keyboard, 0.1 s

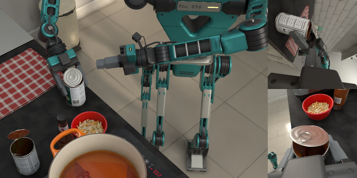R -185 975 895, 45 58 -68, -83 -1 -56, 68. L -98 907 939, -99 15 -7, -15 -99 -6, 0. Camera 1951, 1 74 67, 100 -1 0

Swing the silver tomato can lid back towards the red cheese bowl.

R> x9
